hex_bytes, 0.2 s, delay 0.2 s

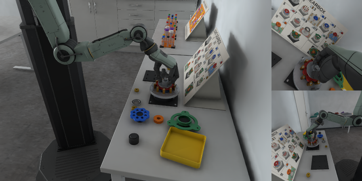R 134 499 864, 0 100 0, 98 0 -19, 23, tips 20 34 148, 31 77 150, 8 77 149, -14 49 73. Base. Camera 603, -1 54 84, 100 2 0

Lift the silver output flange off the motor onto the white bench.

8007FF7BC800800800EC680080080080080080080080080080080A7E1800800800
